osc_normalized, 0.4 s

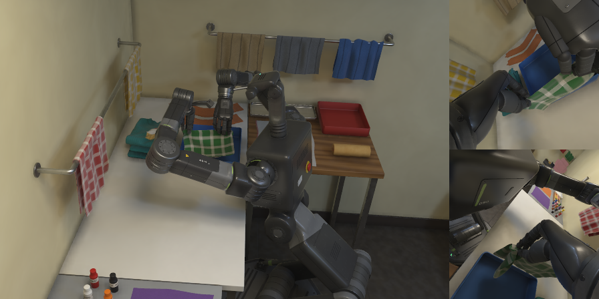R 292 -76 218, 0 1 -100, -37 93 0, 0, tips 13 37 125, 24 49 125, 5 52 126, -13 49 122, -28 49 109. L 434 -19 218, 0 1 -100, -37 93 1, 1, tips 15 -36 126, 20 -51 126, 4 -52 126, -12 -47 122, -28 -49 109. Base. Camera -366 1486 1246, 33 -77 -55, -91 -42 4

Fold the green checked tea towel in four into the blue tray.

[0.010, -0.165, -0.001, 0.000, 0.000, 0.000, 1.00, 0.000, 0.000, 0.000, 0.000, 0.000, 0.000, 0.000, 0.000, 0.000, 0.000, 0.000, 0.000, 0.000, 0.000, 0.000, 0.009, -0.161, 0.001, -0.003, -0.001, -0.004, 1.00, 0.000, 0.000, 0.000, 0.000, 0.000, 0.000, 0.000, 0.000, 0.000, 0.000, 0.000, 0.000, 0.000, 0.000, 0.000, 0.000, 0.000, 0.000]
